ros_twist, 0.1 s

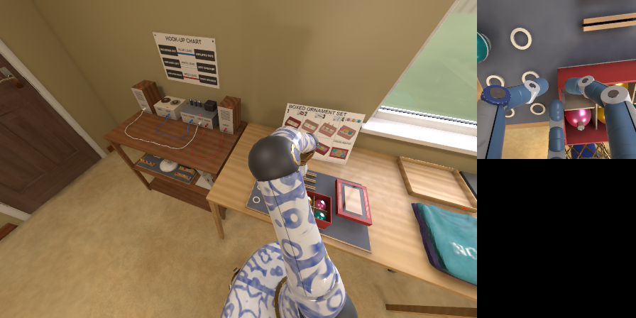R 501 98 117, 3 -1 -100, -59 -81 -1, 23, tips 0 -20 146, 17 10 146, -17 10 146. Base. Camera 13 179 760, 61 24 -75, 36 -93 0

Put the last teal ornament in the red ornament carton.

twist: {linear: {x: 0.093, y: 0.204, z: -0.001}, angular: {x: 0.03, y: -0.06, z: -0.23}}
gripper: {position: 0.026}
thumb: {thumb_x: 0.000, thumb_y: 0.000, thumb_z: 0.000}
index: {index_x: 0.000, index_y: 0.000, index_z: 0.000}
middle: {middle_x: 0.000, middle_y: 0.000, middle_z: 0.000}
cmd_vel: {linear: {x: 0.000, y: 0.000}, angular: {z: 0.00}}
